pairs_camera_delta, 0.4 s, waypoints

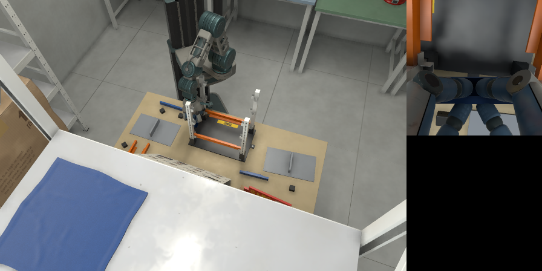R -42 -94 1669, 11 54 83, -85 48 -20, 14, tips 0 -16 157, 16 0 156, 0 17 156, -17 0 157. Base. Camera 1481, -4 -53 -85

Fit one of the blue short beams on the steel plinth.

position x=+12 y=+5 z=-2 rotation rx=+0.1 ry=+2.8 rz=+4.2 grip=-14 thumb thumb_x=+0 thumb_y=+12 thumb_z=-6 index index_x=-16 index_y=+1 index_z=-9 middle middle_x=-2 middle_y=-19 middle_z=-11 ring ring_x=+21 ring_y=+1 ring_z=-12 | base forward=+0 left=+0 turn_left=+0.0
